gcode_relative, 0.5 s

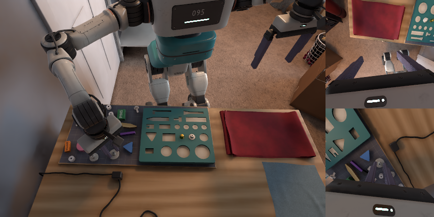R 499 -414 49, 0 0 -100, 56 -83 0, 22. L 380 213 249, 0 0 -100, 0 -100 0, 128. Camera 786 -287 702, -55 13 -83, 23 97 0

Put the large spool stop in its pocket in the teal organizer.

T1 G91 G1 X-0.6 Y0.5 Z-17.1
